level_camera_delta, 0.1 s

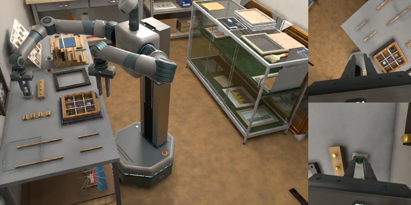R -836 1163 1518, 0 100 0, -100 0 -9, 25. L -248 908 1197, 0 100 0, -98 0 21, 31. Base. Camera 1190, 1 63 78, 100 -2 0

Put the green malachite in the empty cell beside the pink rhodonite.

R511450498500505500475 L500500500 B500500500
